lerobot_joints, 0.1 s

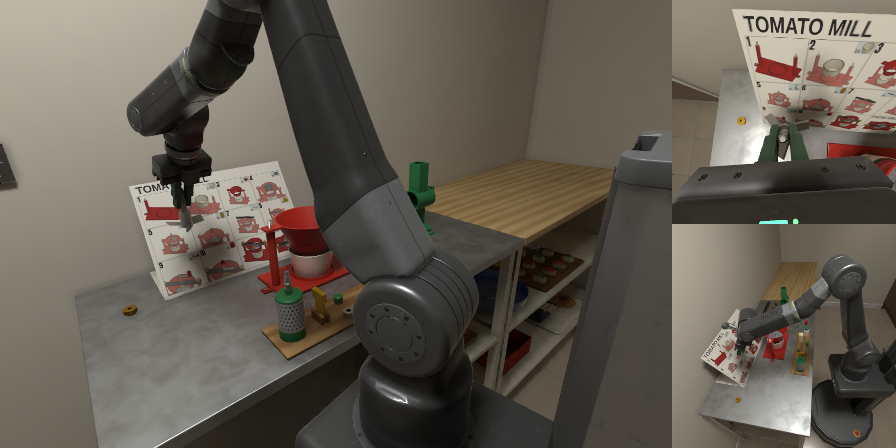R joints -7 33 76 -4 45 10, 681 4 243, 43 0 -90, 0 -100 0, 13. Torso joints 483. Base. Camera -125 323 475, 65 -67 -36, -73 -69 -4
{"j1.pos": -7.5, "j2.pos": 33.4, "j3.pos": 76.2, "j4.pos": -4.3, "j5.pos": 45.0, "j6.pos": 9.9, "grip.pos": 12, "t1.pos": 482.7, "forward.pos": 0.0, "left.pos": 0.0, "turn_left.pos": 0.0}

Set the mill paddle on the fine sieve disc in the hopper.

{"j1.pos": -3.2, "j2.pos": 30.0, "j3.pos": 79.5, "j4.pos": -3.6, "j5.pos": 45.7, "j6.pos": 8.2, "grip.pos": 0, "t1.pos": 482.8, "forward.pos": 0.1, "left.pos": 0.0, "turn_left.pos": 0.0}
